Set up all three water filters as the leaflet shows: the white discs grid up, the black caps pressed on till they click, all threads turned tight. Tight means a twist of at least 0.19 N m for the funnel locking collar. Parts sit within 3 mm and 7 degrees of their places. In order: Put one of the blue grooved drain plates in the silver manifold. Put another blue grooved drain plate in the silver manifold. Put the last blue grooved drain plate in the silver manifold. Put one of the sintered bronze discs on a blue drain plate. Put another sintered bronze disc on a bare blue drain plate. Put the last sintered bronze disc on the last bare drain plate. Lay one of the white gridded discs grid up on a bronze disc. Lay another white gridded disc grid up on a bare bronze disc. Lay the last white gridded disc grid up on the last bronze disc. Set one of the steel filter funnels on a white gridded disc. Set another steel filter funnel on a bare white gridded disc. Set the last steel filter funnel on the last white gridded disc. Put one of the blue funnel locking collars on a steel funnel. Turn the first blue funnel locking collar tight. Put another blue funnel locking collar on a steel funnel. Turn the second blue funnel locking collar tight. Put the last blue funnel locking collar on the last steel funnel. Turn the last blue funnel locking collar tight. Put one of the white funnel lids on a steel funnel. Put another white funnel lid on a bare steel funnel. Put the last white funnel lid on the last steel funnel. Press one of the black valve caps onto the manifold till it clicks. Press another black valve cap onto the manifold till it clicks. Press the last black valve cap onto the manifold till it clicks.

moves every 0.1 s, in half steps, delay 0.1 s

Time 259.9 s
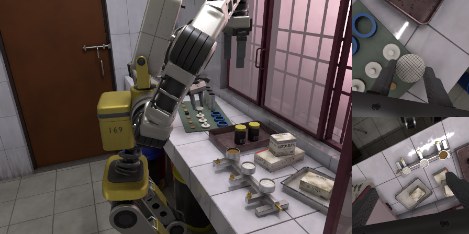C522 R541544462500600500487500599110e509524407 L525634590516597482425500434045e449585620

L532500398
L532500398
L532500398
Re500500500 L532500398e608494492
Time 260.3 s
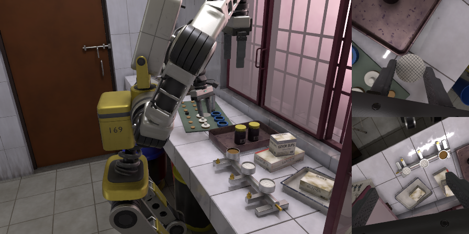C522 R541544462500600500487500599110e509524407 L532634569516597482425500434045e469586622

L532500398
L534498398
L532500398
L532500398
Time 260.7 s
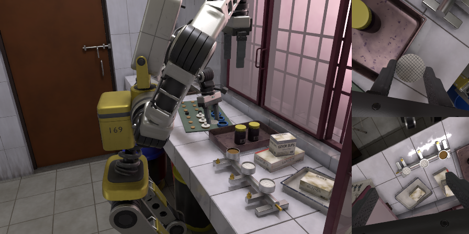C522 R541544462500600500487500599110e509524407 L539633547516597482425500434045e494584616

L532500398
L534500398e601494432
L532500398e593490421
L531506403e579494424
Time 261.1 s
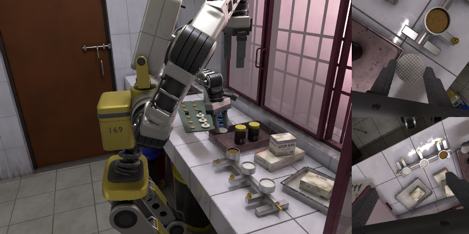C522 R541544462500600500487500599110e509523407 L546634525516597482425500434045e517583601

L528516411
L519524439
L510526466
L504518487
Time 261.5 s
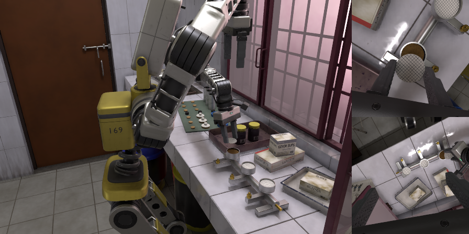C522 R541544461500600500487500599110e509524407 L551637509516597482425500434045e527585589

hold
hold
hold
hold
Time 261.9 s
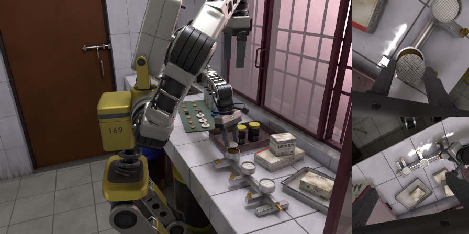C522 R541544462500600500487500599110e509524407 L552639508516597482425500434045e527585589

L503510495
L507522493
L507526493
L504522497
L500514498
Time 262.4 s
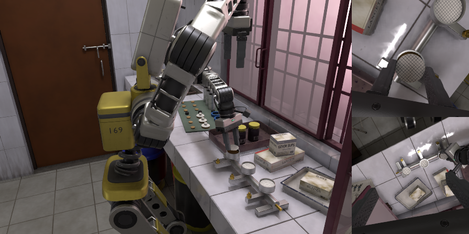C522 R541544461500600500487500599110e509524407 L553643507516597482425500434045e528588587

L500506500500500500512
hold
hold
hold
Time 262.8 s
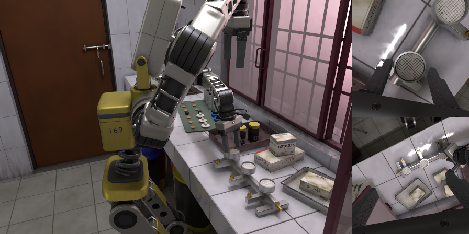C522 R541544462500600500487500599110e509524407 L553644507516597482425500434057e528588587

hold
hold
R500496500e500494498 L500494500e498494502
R500484500e500482498 L500482500e498480502
R500466500e500468500 L500468500e500466500
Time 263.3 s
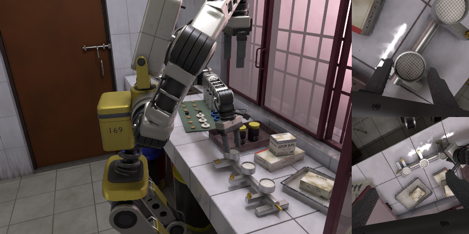C522 R541544462500600500487500599110e509522407 L553643507516597482425500434057e528586587

R500452500e501458504 L500454498e500458500
R500448500e501456504 L500448498e500454500
R500452500e500456502 L500452500e498454502
R500456500e500456500 L500456500e498456502
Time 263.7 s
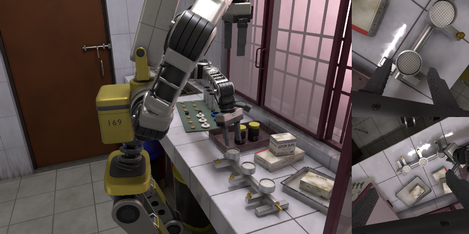C522 R541534462500600500487500599110e509513408 L553633507516597482425500434057e528577587

R500462500e500458498 L500460500e498458502
R500472500e500462492 L500472500e498464500
L500488500
hold
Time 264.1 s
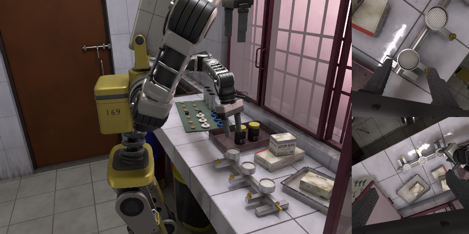C522 R541526462500600500487500599110e509505407 L553626507516597482425500434057e528570587

hold
hold
hold
L500490512500498500500
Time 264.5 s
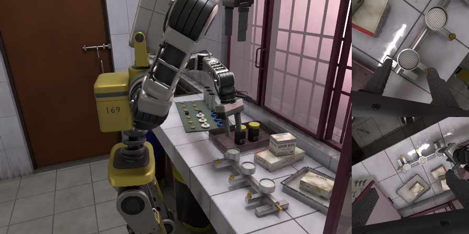C522 R541527462500600500487500599110e509506407 L553626507516597482425500434057e528570587

L499484529498494498500
L499488561498488498500
L499496590500480498500
L498500608500476498500
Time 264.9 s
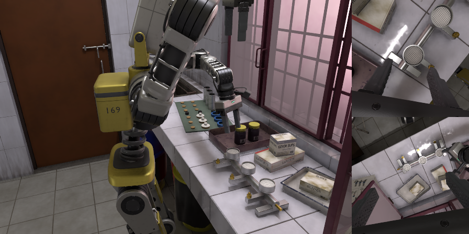C522 R541527461500600500487500599110e509506407 L553624516518597482429500430057e520569597

L497502615500476498497
L498502616500476500500
L498500616500474500500e408492560
L497500615500474498500
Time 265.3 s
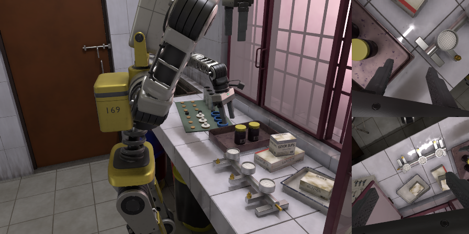C522 R541526462500600500487500599110e509506407 L552624540522596485443500418054e501569613

L497500615502476498500
L498502616502476498500
L498500616500474498500
L498500616500474498500
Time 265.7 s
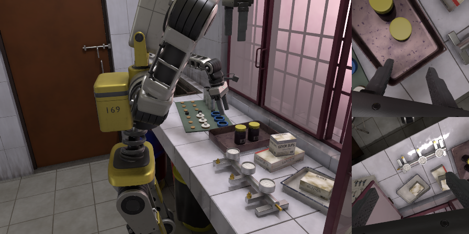C522 R541527462500600500487500599110e509506407 L551624565526596489459501409054e481569620

L498500616500476498500
L498500616500476498500
L498500616500476498500
L497500615500474498500
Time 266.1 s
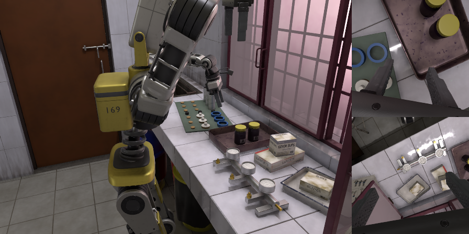C522 R541526462500600500487500599110e509506407 L550624590529595494477501403054e466568622

L495500615502474498500
L498500616502476498500
L498500616500476498500
L496500617500474498500
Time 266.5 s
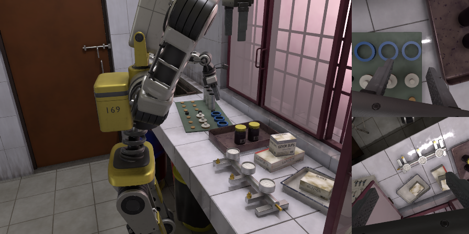C522 R541526462500600500487500599110e509506407 L549624618532595499497500400054e460568622

L495500615500474498500
L498500616502476498500
L497500615502476498500
L498502610500472498500
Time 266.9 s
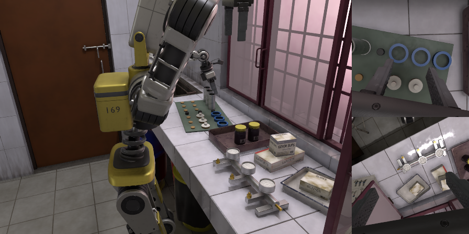C522 R541526462500600500487500599110e509506407 L548624643533594505515500401054e461568622

L497504604500470498500
L497508594502476498500
L497514582502482498500
L499522559
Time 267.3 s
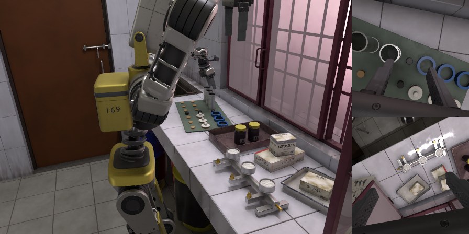C522 R541526462500600500487500599110e509506407 L547626663532594510533499406054e467569622

Re500500502 L501528536e524500499
L501520518
hold
hold
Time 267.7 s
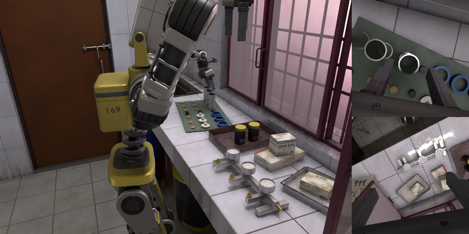C522 R541526462500600500487500599110e509506407 L548630668533594511534499406054e471569621

hold
L500518500
L500538500
L500560498
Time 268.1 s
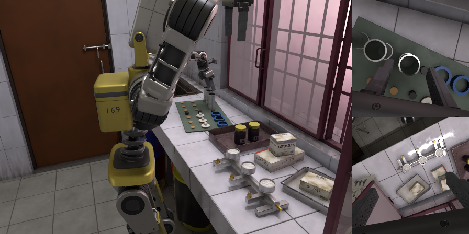C522 R541526461500600500487500599110e509506407 L547634668532594511534500406054e471570621

L502570498
L502562498
L500542500
L500520500
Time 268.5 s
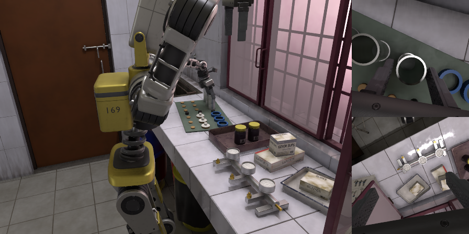C522 R541526462500600500487500599110e509506407 L548646668532594511534500406054e474573621

L500506500500498500500
hold
hold
L500500500500500500479
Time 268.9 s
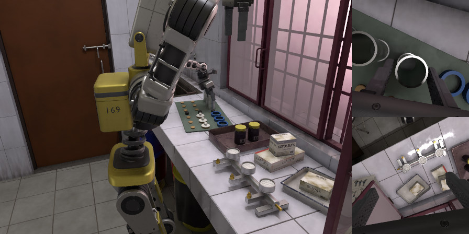C522 R541526462500600500487500599110e509506407 L548647668532594511534500406054e475573621

hold
L500500500
hold
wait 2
L500480500
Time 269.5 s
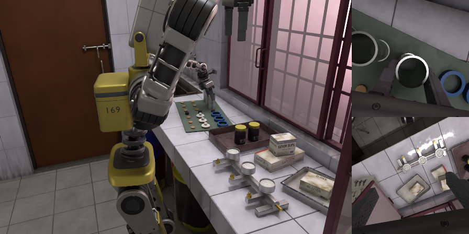C522 R541526462500600500487500599110e509506407 L548647668532594511534500406042e475573621

L500458498
L500426492
L502408479
L506406456
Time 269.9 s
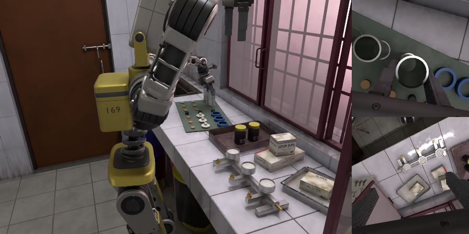C522 R541526462500600500487500599110e509506407 L548634666532594511534500406042e470570622

L510418433500502500500
L510442415500514500500
L510468404500524500500
L513486394500526498500
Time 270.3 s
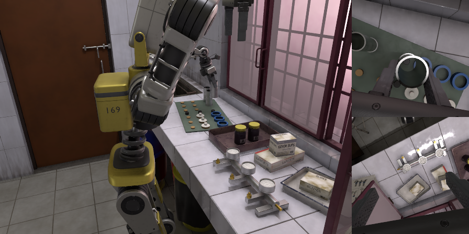C522 R541526462500600500487500599110e509506407 L550621649533594509526500403042e463568622

L513496388498522500500
L515498385498520500500
L513500384498520500500
L513500384500518500500
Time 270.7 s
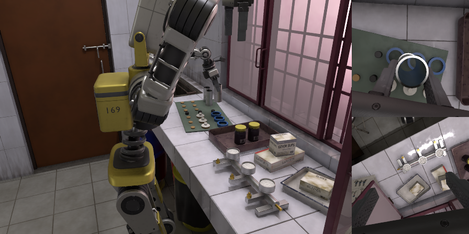C522 R541526462500600500487500599110e509506407 L553621625534594504511500401042e462568622

L513498386500518500500
L513498386498520500500
L511498386498520500500
Re500500500 L513498386500518500500e542496498
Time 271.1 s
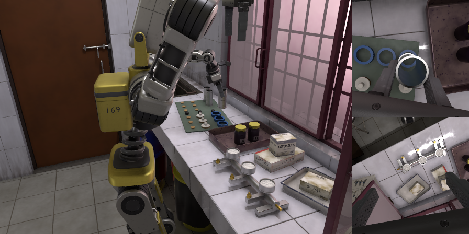C522 R541526462500600500487500599110e509506407 L555621601534594499497500400042e467568622

L513498386500518498500e552494496
L513498388500518498500e558496493
L511500386498518500500e567500489
L511498386500518500500e574500484
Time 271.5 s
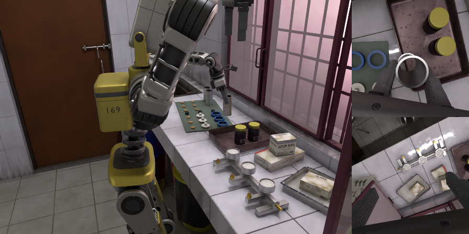C522 R541526462500600500487500599110e509506407 L558621577534594494484500401042e480568620

L511498386500518500500e579500477
L511498388500520500500e582498472
L513498388498520500500e585498464
L513498386498518500500e589498455
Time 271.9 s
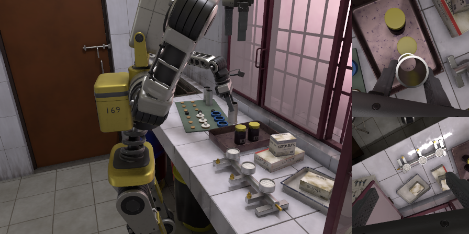C522 R541526462500600500487500599110e509506407 L561621553533594490470500405042e498567614

L511498386500518500500
L511498386500518498500
L511498388500518498500
L511496388498518500500
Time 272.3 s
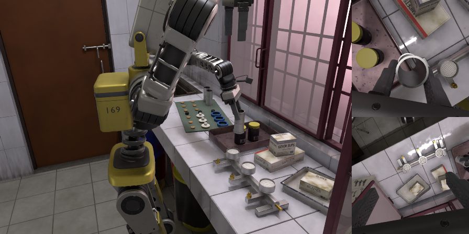C522 R541526462500600500487500599110e509506407 L564621528531594486458500409042e516568602

L511496388498518500500e571496422
L511498386500518498500e565494412
L511498388500518498500e556498410
L511496388500518500500e550500407
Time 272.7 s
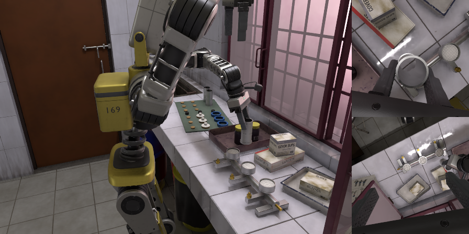C522 R541527461500600500487500599110e509506407 L566621504529594482446500416042e530567583

L511496388500518500500e541500405
L511498386498518498500e535500404
L509498388498520498500
L510498390500522500500
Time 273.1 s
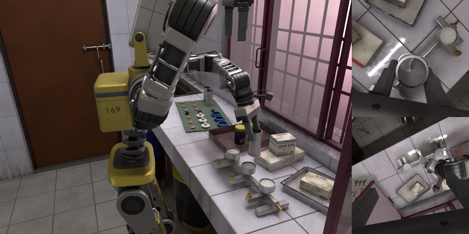C522 R541526462500600500487500599110e509506407 L569620477525594477434500425042e538568562

L510500392500522500500
L510506400498520498500
L510512415498514498500
L509520439
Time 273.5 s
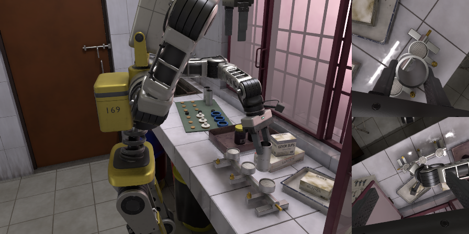C522 R541526461500600500487500599110e509506407 L571622459523594474425500434042e540569542

L505526462
L503518485
hold
hold
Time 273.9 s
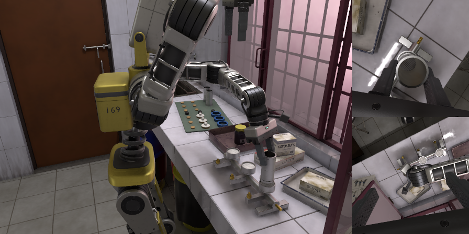C522 R541526462500600500487500599110e509506407 L572626453523594474425500434042e539571537

hold
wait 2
L502504500495500495500
L502508498488500490500
L496510503485500486500
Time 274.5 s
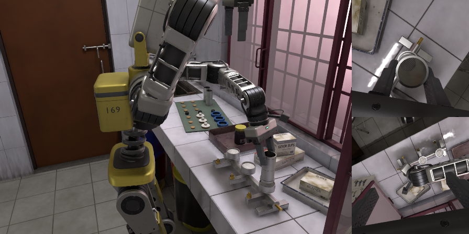C522 R541526461500600500487500599110e509506407 L572626453525593472425500434042e539573539

L493508507486500488500
L493506505
L496504503498500498500
L496502501
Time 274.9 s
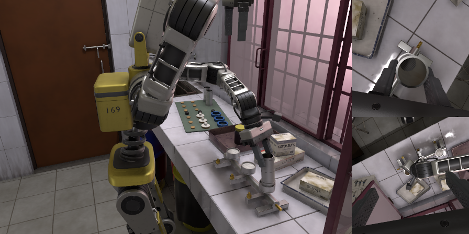C522 R541526462500600500487500599110e509506407 L571628454531588464425499434042e539574544

L496500503
L498498502502500502500
L502498500505500505500
L505500495510500508500
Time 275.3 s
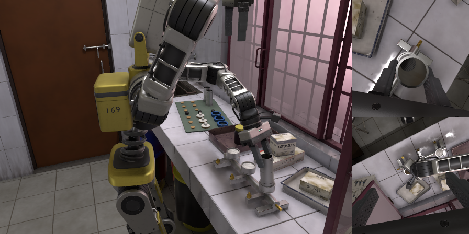C522 R541526462500600500487500599110e509506407 L571628455530589465425500434042e539574544

L505502495512500510500
L505504493512500508500
L505504495509500506500
hold
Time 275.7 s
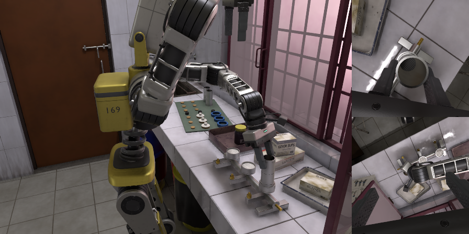C522 R541526461500600500487500599110e509506407 L572630453523594474425500434042e539573537

hold
L500498500
hold
hold
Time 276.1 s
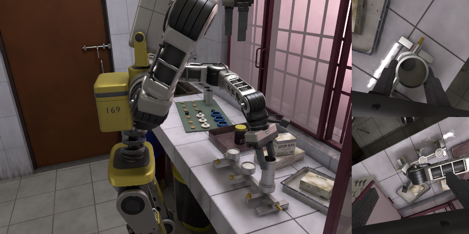C522 R541526461500600500487500599110e509506407 L572630453523594474425500434042e539573536

L498500500
L498504498500500500514
hold
L500502500
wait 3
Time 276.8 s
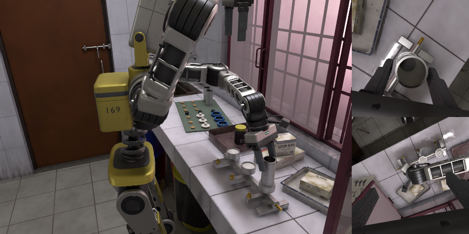C522 R541526462500600500487500599110e509506407 L572630453523594474425500434056e539574536

L500480500
L499462504
L498452523500496500500
L497458549500490500500
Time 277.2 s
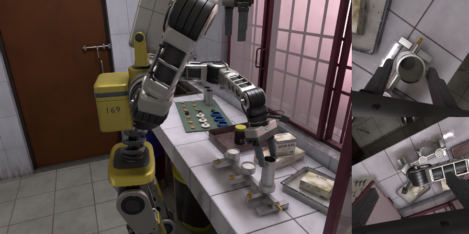C522 R541526461500600500487500599110e509506407 L572624455523594474426500433056e539570538

L493476581500482500500
L491496601500476502500
L491504612500476502500
L491506614500476500500
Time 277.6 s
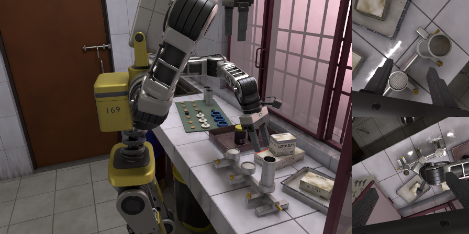C522 R541526462500600500487500599110e509506407 L570621474527594478437500423056e539568557

L489506614500474500500
L489506614500474502500
L489508614502474502500
L489508614502474502500e460496589
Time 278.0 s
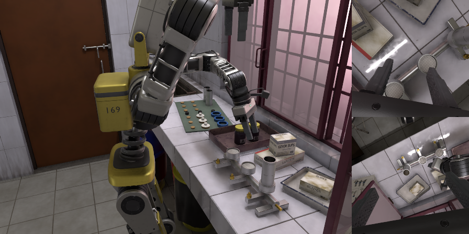C522 R541526462500600500487500599110e509506407 L567622499531594483452500412056e533568578

L489506614500474502500e452494588
L489504614500476500500e445498586
L489506614502476500500e438500581
L489506614502474502500e433500576
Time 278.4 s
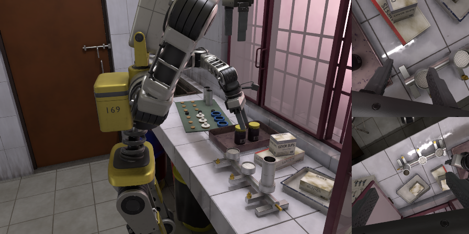C522 R541527462500600500487500599110e509506407 L565623523533594489469500405056e521568597

L489506612500474502500e428500571
L489506612500476500500e423500565
L489506614500476500500
L489506614500474502500
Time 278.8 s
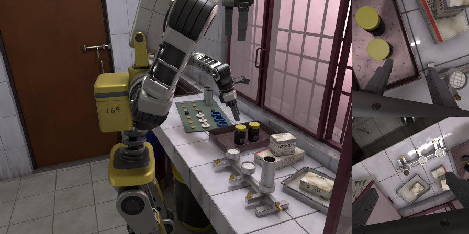C522 R541526462500600500487500599110e509506407 L562624547535594495487499401056e504568611

L487504612500474502500
L489504612502476500500
L489504612502476500500
L489506614500474500500
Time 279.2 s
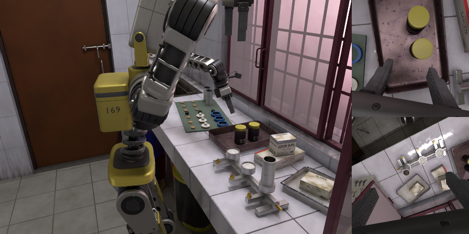C522 R541526462500600500487500599110e509506407 L559625571534594502506500400056e487569618

L487506614500474500500
L487506614502474500500
L487504612502474500500
L489504612500476500500
